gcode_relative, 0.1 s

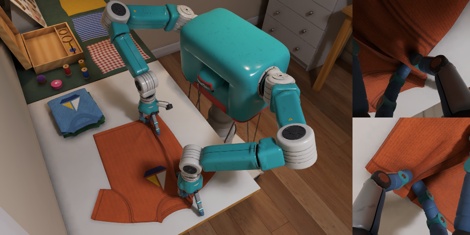R 395 -58 14, 1 -1 -100, 99 -15 1, 4, tips 0 -7 123, 82 0 119, 0 10 123, -83 0 118. L 473 302 14, 0 0 -100, -99 16 0, 1, tips 0 5 124, 84 0 118, 0 -9 124, -85 0 118. Base. Camera 803 655 982, -40 -51 -76, -80 61 0

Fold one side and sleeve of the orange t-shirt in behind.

T1 G91 G1 X0.2 Y-0.1 Z1.8 A0.0 B0.0 C0.0 S0.0
T1 M100 (index) 1.4 0.0 -1.5
T2 G91 G1 X0.2 Y0.0 Z1.7 A0.0 B0.0 C0.0 S0.0
